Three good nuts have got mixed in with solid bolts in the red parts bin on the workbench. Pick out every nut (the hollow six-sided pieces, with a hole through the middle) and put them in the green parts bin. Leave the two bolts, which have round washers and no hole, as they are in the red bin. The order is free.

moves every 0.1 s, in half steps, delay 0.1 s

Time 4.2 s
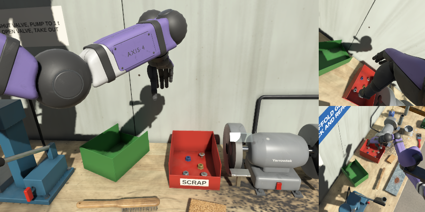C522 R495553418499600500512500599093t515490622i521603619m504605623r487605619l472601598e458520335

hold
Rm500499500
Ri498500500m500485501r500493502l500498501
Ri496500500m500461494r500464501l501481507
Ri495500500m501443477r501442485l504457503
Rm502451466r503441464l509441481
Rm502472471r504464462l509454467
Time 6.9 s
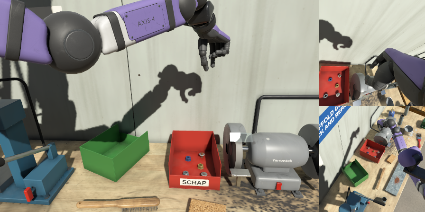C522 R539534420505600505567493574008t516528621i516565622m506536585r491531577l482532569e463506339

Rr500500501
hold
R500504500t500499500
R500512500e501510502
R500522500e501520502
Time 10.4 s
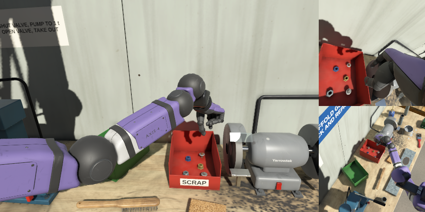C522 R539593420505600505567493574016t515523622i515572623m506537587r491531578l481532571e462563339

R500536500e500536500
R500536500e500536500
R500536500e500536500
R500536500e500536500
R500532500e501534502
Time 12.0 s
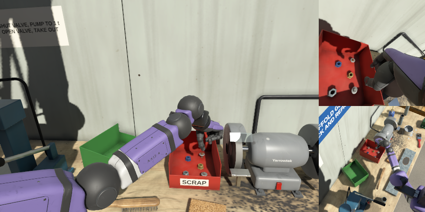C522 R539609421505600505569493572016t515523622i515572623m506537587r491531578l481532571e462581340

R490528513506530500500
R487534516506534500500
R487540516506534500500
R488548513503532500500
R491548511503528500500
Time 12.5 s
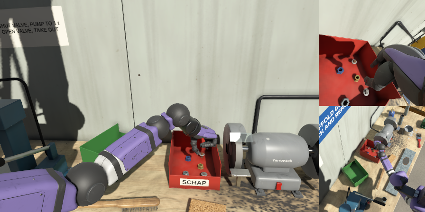C522 R536618424506599510587490549016t515523622i515572623m506537587r491531578l481532571e452586347

R495546509502522499500
R497542505502514499500
R497526503
R498512501500502500500
hold
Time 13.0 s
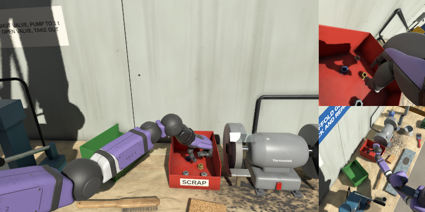C522 R534628426507599510593490536016t515523622i515572623m506537587r491531578l481532571e448586351

hold
R502522499500498500500
R502542499500496500500
R502548499500496500500
R503538503
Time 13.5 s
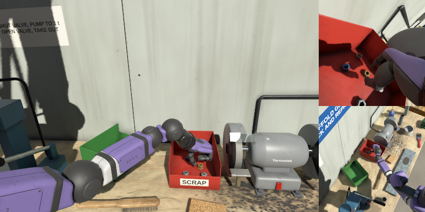C522 R535633426507599510592490538016t515523622i515572623m506537587r491531578l481532571e448587350

R503528503500498500500
R501518502
hold
hold
hold
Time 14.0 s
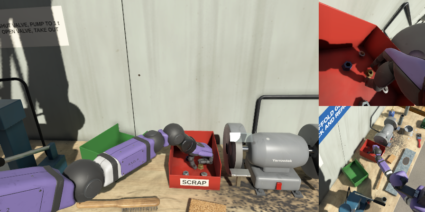C522 R535637427507599511592490539018t514522621i515572623m506537587r491531578l481532571e449586350

R497508497t501508501i501489499
R496502495t501511501i501487499
Rt500512500i500494499
R499502498t500505499i500496499
Ri500496499m500499500r500500499
Rt501505498i502489498m500498497r500499497l501500498
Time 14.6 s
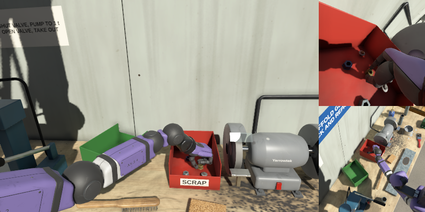C522 R535637426507599510592490539005t515530622i516564622m506537587r491531578l481532571e449587350

Rt501510497i502486497m500498496r500499496l502499496
R500500500m500498496r500499496
R499492498t501513496i502488497m500498496r500499496l502500496
R499482498m500498496r500499496l502500496
R499470498m501499496r500499496l502500496
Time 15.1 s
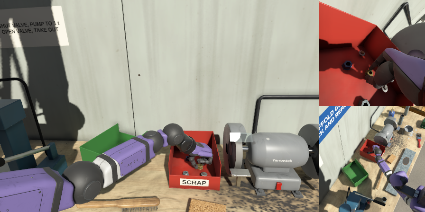C522 R535636426507599510592490539003t515529622i516560622m506534582r491530574l483531566e449587350

R499458498m501499496r500499496l501500496
R497456497m500499496r500499496l501499496
R499462498m500499496r500499496l500500497
R500476500m500499496r500499496l500500498
R500490500
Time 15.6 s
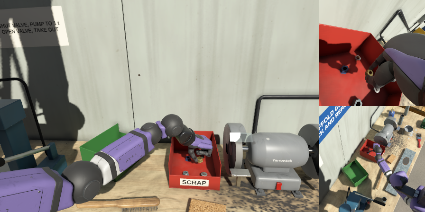C522 R534627426507599511592490539002t515529622i517560622m507532575r492528569l484530559e448587350

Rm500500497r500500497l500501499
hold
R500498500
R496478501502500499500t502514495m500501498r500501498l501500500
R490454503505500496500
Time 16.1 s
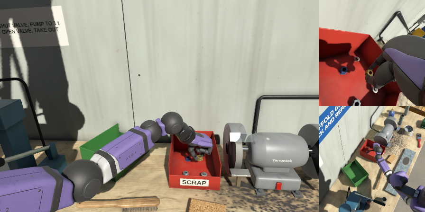C522 R534625426507599510592489539002t515529622i517560622m507532571r492528566l483531557e448586351

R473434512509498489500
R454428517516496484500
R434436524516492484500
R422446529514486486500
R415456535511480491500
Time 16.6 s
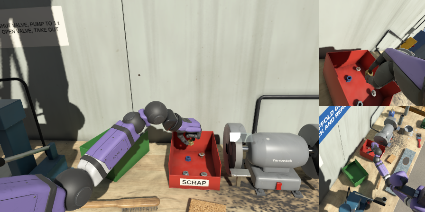C522 R523608430517596522588475541002t515529622i517560622m507533570r492529565l483531556e441594351

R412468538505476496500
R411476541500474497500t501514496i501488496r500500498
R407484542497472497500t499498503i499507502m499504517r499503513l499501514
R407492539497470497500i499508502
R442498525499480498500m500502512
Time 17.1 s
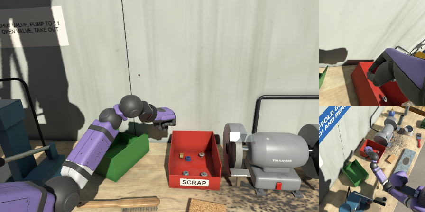C522 R499601441516595529575470559000t516538621i517555621m506534579r492530573l483531564e431600353

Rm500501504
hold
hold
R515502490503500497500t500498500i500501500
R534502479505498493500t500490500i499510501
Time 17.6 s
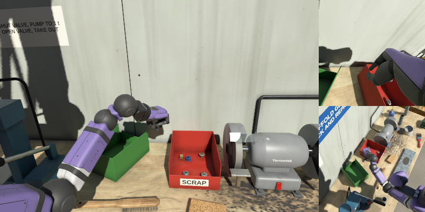C522 R494600443514594530571469564000t515537622i517559622m506536587r491532578l482532570e429602352

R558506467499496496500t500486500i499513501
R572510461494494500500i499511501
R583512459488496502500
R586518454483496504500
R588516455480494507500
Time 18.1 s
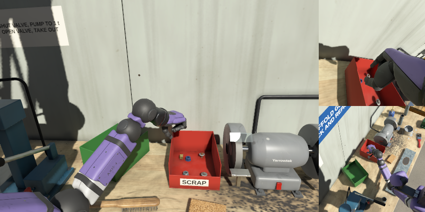C522 R512603433515596525568472568016t515523622i515573623m506536587r491532578l482532570e439603344

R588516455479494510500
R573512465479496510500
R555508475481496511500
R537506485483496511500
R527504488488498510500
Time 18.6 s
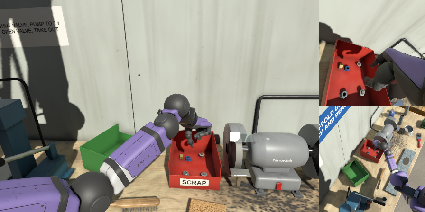C522 R530607423506600507566491574017t515523622i515573623m506536587r491532578l482532570e457588341

R512504495494500505500
hold
hold
R498498501
hold
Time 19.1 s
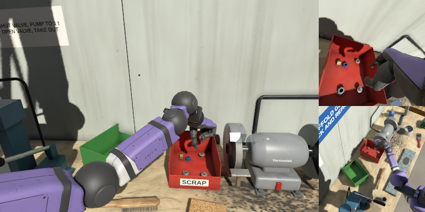C522 R533607422502600503566496575017t515523622i515573623m506536587r491532578l482532570e461581341

hold
R495510509503494500500
R491520521507488499500
R486530530509482498500
R480536538512478498500
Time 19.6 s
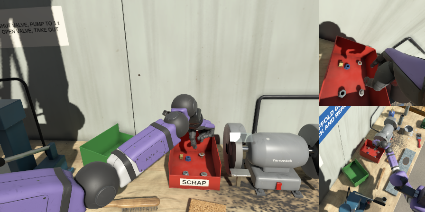C522 R532610425503600506562494578017t515523622i515573623m506536587r491532578l482532570e461581341

R479540544514474498500
R481540542514474498500
R482536538513476497500
R483534535512480498500
R488526529510484499500
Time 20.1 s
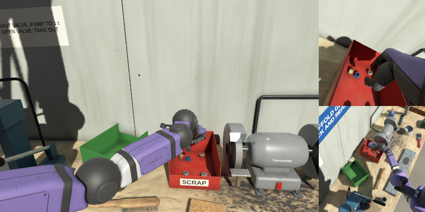C522 R526620437502598518543483589017t515523622i515573623m506536587r491532578l482532570e462579341

R491518521507488499500
R495510509
hold
hold
hold
R477526504503500503500
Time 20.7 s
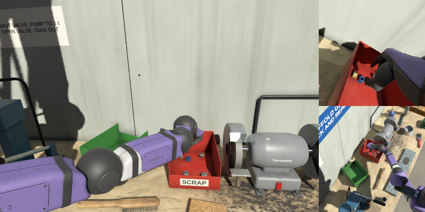C522 R524624440501598522536479591017t515522622i515573623m506536587r491532578l482532570e463573343

R455552509502502506500
R455562509501504507500
R479546510502504506500
R496530508
R498522504
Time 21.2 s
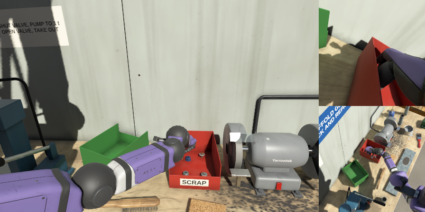C522 R517634442497597523539480590017t515522622i515573623m506536587r491532578l482532570e459583342

R497512503
hold
hold
hold
R497502500t500503501i500493500
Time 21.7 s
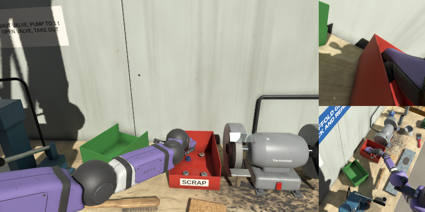C522 R517636443497597523539480590016t515523621i515573623m506536587r491532578l482532570e459582343

R498496501t500511500i501485498
Rt500511500
Rt500510500i500497500
R500500500t500502499i500501500
R500502500t501505497i501495499m500499497r500499496l501500498
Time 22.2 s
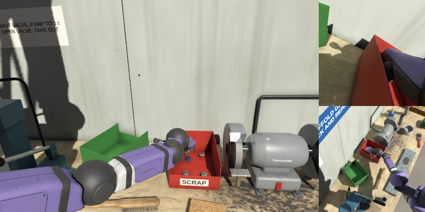C522 R517636443497597523539480590004t515531623i515565623m506536587r491532578l482532570e459582343

Rt501507496i502487497m500498496l501499496
Rt501508497i502488498m500498496r500499496
Rt501510497m500498496r500499496l501499496
R500500497m500498496r500499496l502500496
R500492497t501513496i501489497m501499496r500499496l501500496
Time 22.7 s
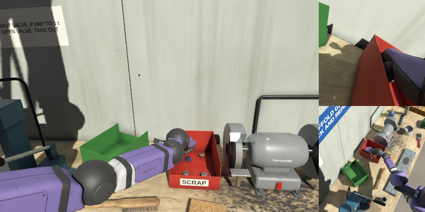C522 R517636443497597524539479590002t515531621i516562622m506533581r491530574l483531564e459582343

R499484496t500510498i500493499m501499496r500499496l501500496
R500472494t500506499i500495499m500499496r500499496
R500462494t501504500i501495499m500500497r500500496l500501500
R500458494t501506499i501495498m500501498l500500501
R500462494t499498502i499503501m500503509r500501505l499501508
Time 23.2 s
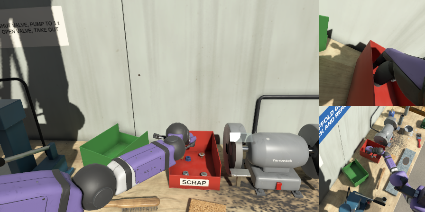C522 R517629442497597523539479590000t516539620i517554621m507532576r492529569l483531560e459584342

R502478496t499497502m499503510
R502492499m500500507
Ri500501500m500501503r500501503
Rm500501503r500501503l500501502
R505498496t500494500i499506501m500501502l500501502
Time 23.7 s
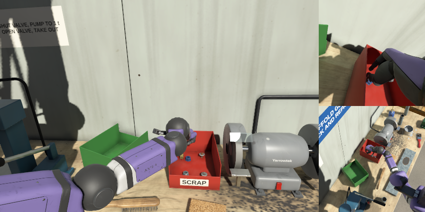C522 R517625441497597523539479590000t515537622i516558621m507535584r492531576l482532567e459584342

R515494487497504500500t500486500i499514502m500501502l500500503
R529490478496508501500t500487500i499513501l500500503
R538486471494510502500l500500502
R541486468491508502500
R537488472493508501500
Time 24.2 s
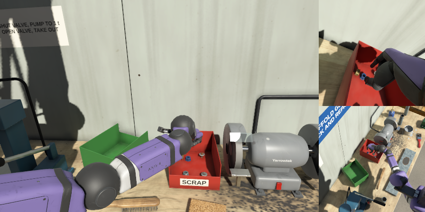C522 R523623436497598520544483588015t515523622i515572623m507536587r492531578l482532570e462582340

R526490481496506501500
R512496490
hold
hold
hold
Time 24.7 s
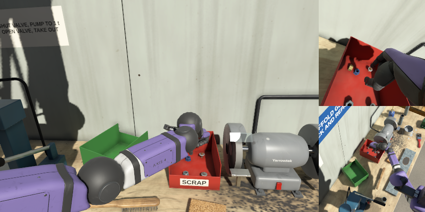C522 R528621433497598517547486587016t515523622i515572623m507536587r492531578l482532570e464577339

R500504500
R500514500e498516501
R498530501e498534501
R497540500e498544501
R500536500e500538500
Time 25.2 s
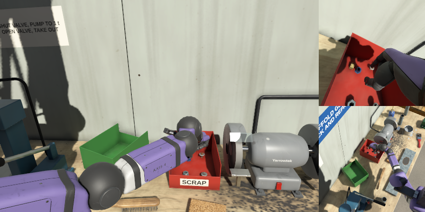C522 R528626433497598517547486587016t515523622i515572623m507536587r492531578l482532570e464581339

R502524499e500526500
hold
hold
hold
hold
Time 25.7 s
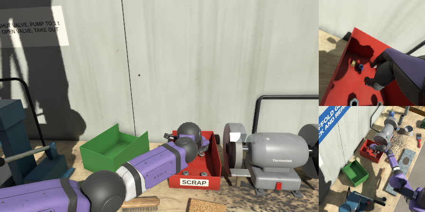C522 R528630432497598517547486587016t515523622i515572623m507536587r492531578l482532570e464586339

hold
R483494517496498498500
R467488533495496497500
R459490542493494495500
R466500537491492495500
R473508530491492495500
